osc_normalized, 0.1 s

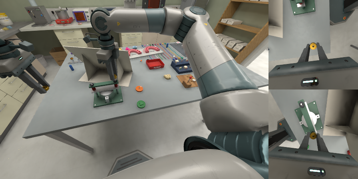R 553 -41 167, 0 0 -100, 83 -56 0, 30. L 551 298 183, 0 0 -100, -100 10 0, 31. Camera 131 -24 501, 64 -21 -74, -31 -95 0

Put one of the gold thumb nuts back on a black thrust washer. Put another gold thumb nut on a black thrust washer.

[0.000, 0.002, -0.013, -0.001, 0.001, 0.070, 0.68, 0.000, 0.000, 0.000, 0.000, 0.000, 0.000, 0.65]
